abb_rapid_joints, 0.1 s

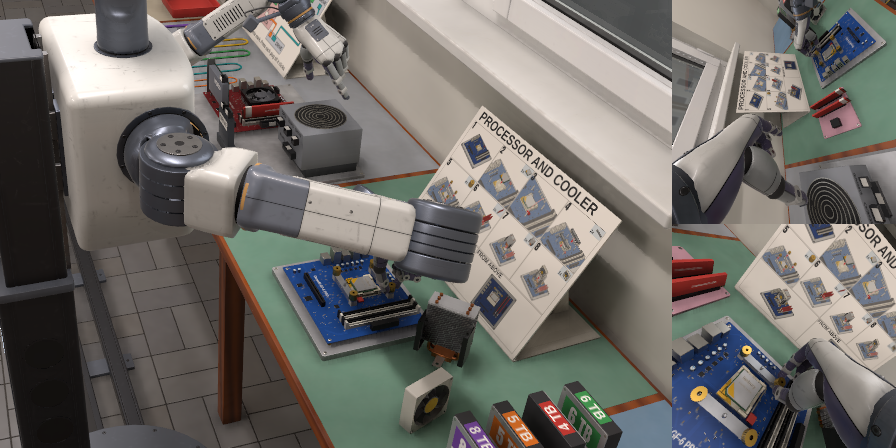R joints 89 38 -121 120 -150 61 -84, 485 -106 49, 0 0 -100, 98 18 0, 3, tips 15 34 124, 17 59 126, 7 44 70, -10 40 62, -21 40 56. L joints 30 51 -3 112 78 -90 -47, 519 319 242, 32 12 -94, -34 94 0, 65, tips 15 7 124, 15 -101 125, 6 -44 74, -10 -40 66, -21 -39 60. Torso joints 669. Camera -166 -1168 1008, 37 74 -56, 92 -39 8
T_ROB_R: MoveAbsJ [88.5,38.1,-120.8,119.9,-150.3,60.7,-83.8], vmax, fine, tool0;
T_ROB_R: g_MoveTo 2.6;
T_ROB_R: Set_thumb [14.8,33.8,124.2];
T_ROB_R: Set_index [16.5,58.9,125.7];
T_ROB_R: Set_middle [6.6,43.9,70.3];
T_ROB_R: Set_ring [-9.7,40.0,62.4];
T_ROB_R: Set_little [-20.9,39.6,56.2];
T_ROB_L: MoveAbsJ [30.5,50.6,-3.3,111.6,78.0,-90.2,-47.2], vmax, fine, tool0;
T_ROB_L: g_MoveTo 64.5;
T_ROB_L: Set_thumb [15.2,7.3,124.1];
T_ROB_L: Set_index [15.2,-100.6,125.3];
T_ROB_L: Set_middle [6.4,-43.9,74.4];
T_ROB_L: Set_ring [-10.0,-40.0,65.9];
T_ROB_L: Set_little [-21.1,-38.6,59.8];
Set_torso [669.5];

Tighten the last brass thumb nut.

T_ROB_R: MoveAbsJ [83.8,32.2,-114.9,118.1,-145.5,80.6,-65.9], vmax, fine, tool0;
T_ROB_R: g_MoveTo 0.0;
T_ROB_R: Set_thumb [16.0,41.0,122.3];
T_ROB_R: Set_index [17.6,50.6,123.0];
T_ROB_R: Set_middle [6.6,43.9,67.3];
T_ROB_R: Set_ring [-9.7,40.0,59.7];
T_ROB_R: Set_little [-20.9,39.6,54.6];
T_ROB_L: g_MoveTo 64.4;
T_ROB_L: Set_thumb [15.2,7.4,124.1];
T_ROB_L: Set_middle [6.4,-44.1,73.8];
T_ROB_L: Set_ring [-10.1,-39.9,65.7];
T_ROB_L: Set_little [-20.8,-38.6,59.9];
